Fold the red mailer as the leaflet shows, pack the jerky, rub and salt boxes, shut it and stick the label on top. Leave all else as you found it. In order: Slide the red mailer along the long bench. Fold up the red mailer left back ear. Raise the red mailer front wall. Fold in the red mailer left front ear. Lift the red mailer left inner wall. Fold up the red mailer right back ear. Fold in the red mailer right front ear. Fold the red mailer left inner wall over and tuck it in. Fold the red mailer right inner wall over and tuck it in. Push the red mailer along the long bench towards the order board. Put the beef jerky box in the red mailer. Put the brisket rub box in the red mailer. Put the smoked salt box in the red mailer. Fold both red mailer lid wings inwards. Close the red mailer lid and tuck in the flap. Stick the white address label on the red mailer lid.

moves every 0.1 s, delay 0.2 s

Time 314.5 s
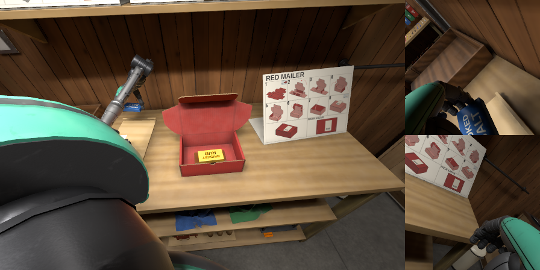C544 R618602270511596527536471589072t515503625i521590626m504590625r488591622l472592608e603540153 L415604406497600501599503487081t516500625i521404626m504404625r487405621l473408608e428573320 E540542

B504495538
B505494548
B506493557
B507492564
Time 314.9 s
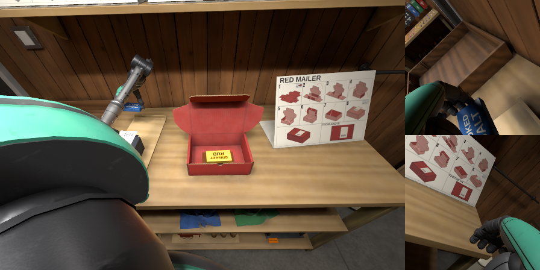C544 R618601270511596527536471589072t515503625i521590626m504590625r488591622l472592608e602540151 L415604406497600500599503487081t516500625i521404626m504404625r487405621l473408608e429573321 E540542

B508491570
B509491574
B509491577
B509491578
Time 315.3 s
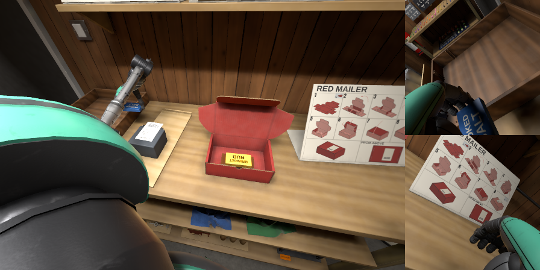C544 R618602270511596527536471589072t515503625i521590626m504590625r488591622l472592608e601540150 L415604406497600501599503487081t516500625i521404626m504404625r487405621l473408608e430573322 E540542

Lm501504500r499503501 B509490577
B509490575
B508491570
B507493564
